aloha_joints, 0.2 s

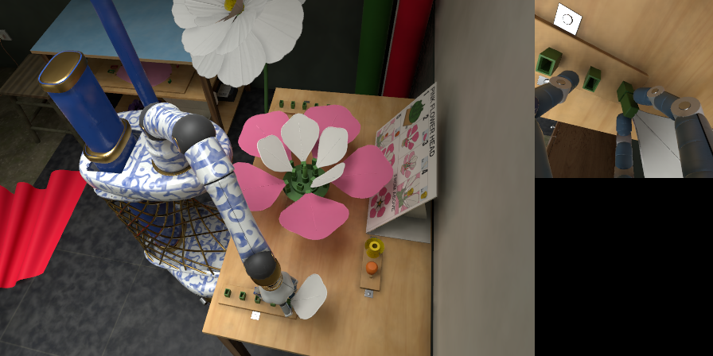R joints 38 51 -8 83 20 40 -58, 495 -377 821, 17 -1 -99, 99 0 17, 52, tips 0 -60 146, 18 10 147, -18 10 146. Torso joints 524. Base. Camera 635 -702 1933, -21 53 -82, 97 21 -11
[0.669, 0.896, -0.145, 1.450, 0.350, 0.699, -1.004, 0.36, 0.000, -0.060, 0.146, 0.018, 0.010, 0.147, -0.018, 0.010, 0.146, 0.524, 0.000, 0.000, 0.000]

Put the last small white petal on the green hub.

[0.669, 0.896, -0.145, 1.451, 0.350, 0.699, -1.004, 0.31, 0.000, -0.060, 0.146, 0.012, 0.007, 0.147, -0.013, 0.007, 0.147, 0.524, 0.000, 0.000, 0.000]
